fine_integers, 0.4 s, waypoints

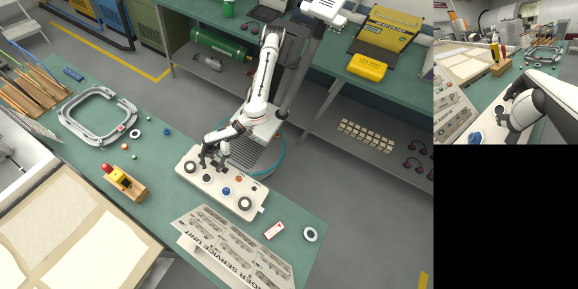R 626 76 120, 60 24 -76, 37 -93 0, 22, tips 22 36 176, 21 97 178, 9 61 105, -14 57 94, -30 55 85. Base. Camera 902 294 926, -41 -28 -87, -58 81 1
62625,7599,12000,-27840,-5326,-10222,2211,2150,3589,17629,2147,9718,17824,933,6141,10501,-1434,5737,9392,-3031,5521,8479,0,0,0

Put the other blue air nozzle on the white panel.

57881,-7776,10700,-29399,-868,-10686,2227,2076,3564,17628,2131,9657,17813,925,6158,10533,-1445,5721,9316,-2992,5510,8474,2,13,-1
